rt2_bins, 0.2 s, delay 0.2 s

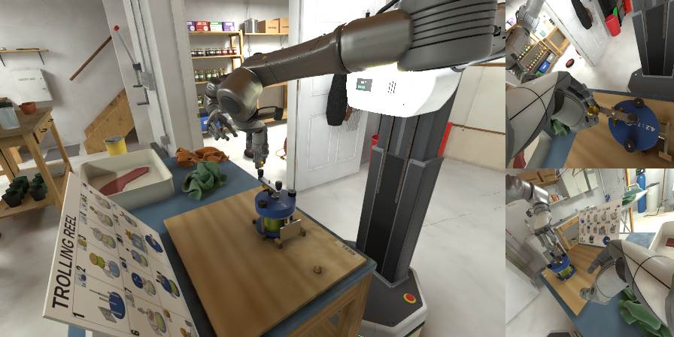R 537 -301 214, -41 71 -57, 87 50 0, 21, tips 14 25 134, 17 77 135, 7 47 80, -11 44 71. L 564 -8 219, 1 0 -100, 63 77 0, 17, tips 16 -34 134, 26 -67 135, 7 -68 135, -11 -47 60. Base. Camera 852 558 498, -39 -82 -43, -89 44 -4

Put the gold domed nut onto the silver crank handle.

0 128 128 128 128 128 128 204 128 128 128 128 128 128 128 128 128 128 128 128 121 135 114 128 128 127 249 128 128 128 128 128 128 128 128 128 128 128 128 128 128 128
